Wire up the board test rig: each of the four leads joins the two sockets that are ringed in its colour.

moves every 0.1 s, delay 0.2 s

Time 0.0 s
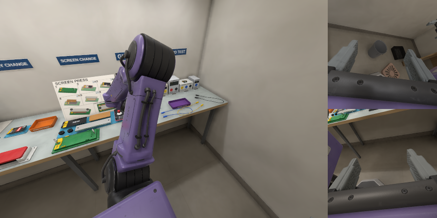C535 R576589259448541575583507555094e593558136 L491585351590541482502457410094e493514316 E562536

hold
R500499501
R502496503502501500500
R504491508505504501500
R508484514508507502500
R513476519512511503500
R520468524515514503500
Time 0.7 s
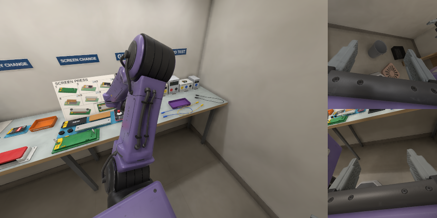C535 R577586262450538578585505552094e593558136 L491585351590541482502457410094e493514317 E562536

R527463526517518503500
R535459527518523503500e502500503
R544457526518527503500e502499503
R552458522517531503500e502500502
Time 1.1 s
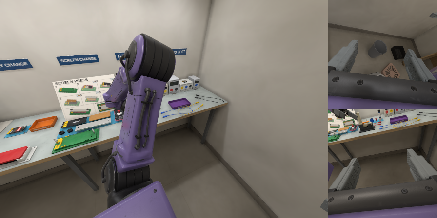C535 R585576270464522591593501537094e594559137 L491585351590541482502457410094e493514317 E562536

R560462517514534503500
R566469509511537504500
R570478501506539505500e504504504
R570489492501540506500e504505504
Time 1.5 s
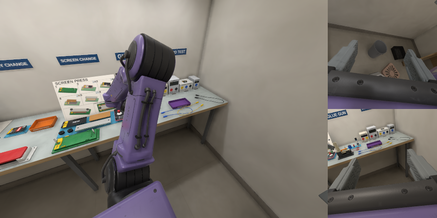C535 R602563276497505600600501503094e594559138 L491585351590541482502457410094e493514316 E562536

R567502484495540508500e505506505
R560514477489538510500e505506504
R551524471484535512500e504503504
R541532466480531513500e504504505
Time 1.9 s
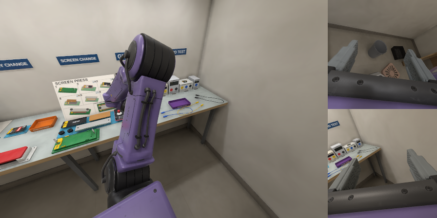C535 R624561274538508592592508461094e596560139 L491585351590541482502457410094e493514316 E562536

R529538464478527515500e504504504
R518540463477523516500e504504504
R508540464477518516500e503502504
R500537467478514516500e503501504
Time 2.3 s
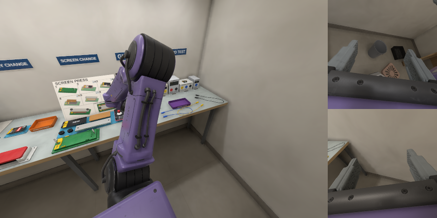C535 R635572263562534571574508433094e597562140 L491585351590541482502457410094e493514317 E562536

R494533471480510515500e503502505
R491527475483507514500e502501504
R490521480486505511500e502501503
R492514485490503508500e501500502
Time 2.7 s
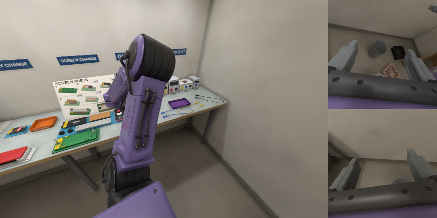C535 R635583253562558553563503422094e598563141 L491585351590541482502457410094e493514317 E562536

R494509491494502505500
hold
hold
R500500500
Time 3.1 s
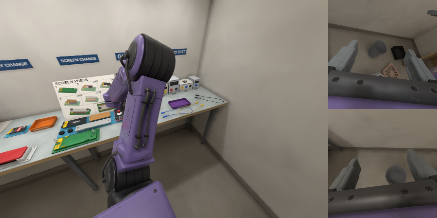C535 R633586249559566546561500421094e598563141 L491585351590541482502457410094e493514317 E562536

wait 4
L501500501
L505499503502500499500
L511499506505500498500
L518498509508499496500
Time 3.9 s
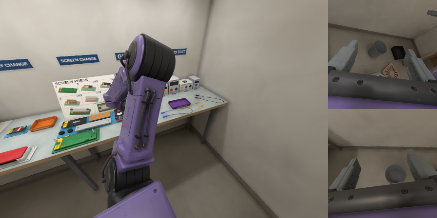C535 R633586249559567545561500420094e598563142 L491586351590541482502457410094e493514317 E562536

L525498513510498495500e503497491
L532497516513498494500e503496488
L539495519516497493500e503495485
L546493521519497492500e505495483
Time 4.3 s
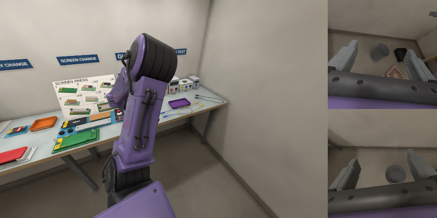C535 R633586249559567545561500420094e598563142 L497585354591538487501464407094e495513314 E562536

L553492521521496492500e506495480
L558492520523495492500e508495477
L562493518523494493500e508495475
L565497513519494495500e507495477
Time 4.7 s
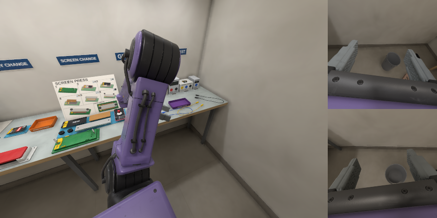C535 R633586249559567545561500420094e598563142 L512583361594533497502484401094e497511308 E562536

L567505506511495497500e505497483
L568516497499497498500e502498494
L570527486486500499500e498501507
L572533475474503499500e494504520
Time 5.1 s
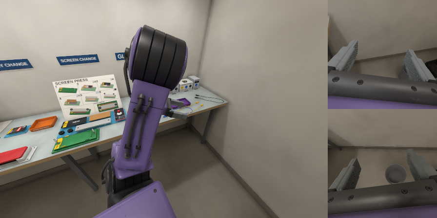C535 R633586249559567545561500420094e598563142 L533583366596527508507503400094e499510303 E562536

L574533463465505499500e491506528
L576528452461506499500e489508532
L577519442459508499500e488510534
L577508434459509500500e486511535
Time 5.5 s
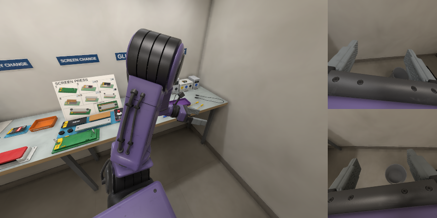C535 R633586249559567545561500420094e598563142 L556593358596526497504475403094e496512310 E562536

L574498425460510502500e485513536
L565495416464512506500e483516537
L552496407469514510500e482519539
L536498403478515513500e481523540
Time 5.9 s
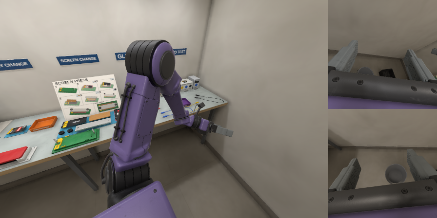C535 R633586249559567545561500420094e598563142 L581596338595520477495436423094e492516322 E562536

L521499406489515514500e480525539
L508498416499515513500e480527537
L499495429508514511500e479528534
L494491443514512507500e480529531
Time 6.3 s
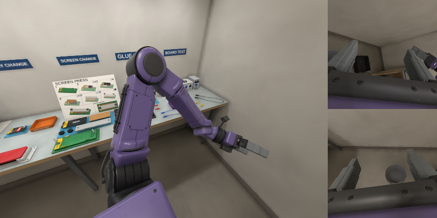C535 R633586249559567545561500420094e598563142 L593597308587525458495419441094e486523334 E562536

L494486459519509504500e481529528
L495486474523505501500e485530526
L500487490525502499500e491530524
L504492504526498499500e497530521
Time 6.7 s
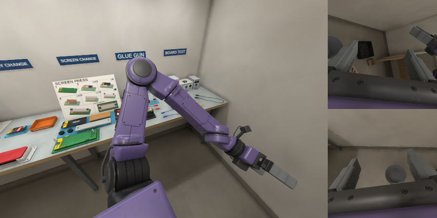C535 R633586249559567545561500420094e598563142 L592594290578539452493428430094e480532343 E562536

L507497515526496500500e502530519
L507499525525494501500e504531517
L507498532524492502500e504530516
L505497538522490502500e503529514
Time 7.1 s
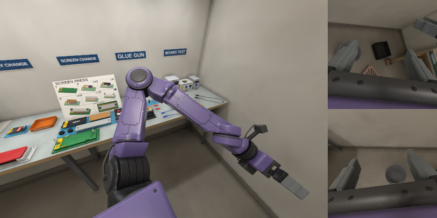C535 R633586249559567545561500420094e598563142 L593591291579551466494451413094e480542349 E562536

L503495542520488503500e501528513
L500494545518487503500e500526511
L497493546516487504500e498523509
L494493545514487504500e496521508
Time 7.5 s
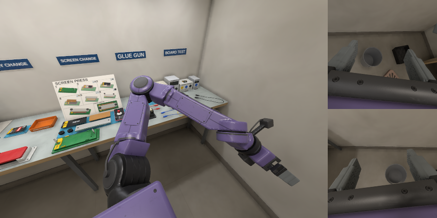C535 R633586249559567545561500420094e598563142 L595590302580559488505474404094e480551354 E562536

L492493543512487505500e498519506
L491494540510487505500e497518506
L490495537508488505500e497514504
L489496533506489504500e495514504
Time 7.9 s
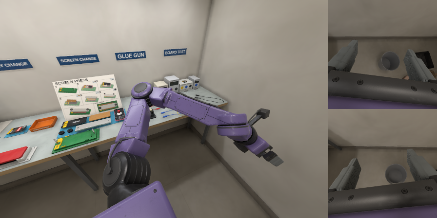C535 R633586249559567545561500420094e598563142 L593588316577563508520489403094e479558356 E562536

L489497528505490504500e496511503
L490498523504492503500e497509502
L492498518503494503500e497507502
L494498513502495502500e498504501
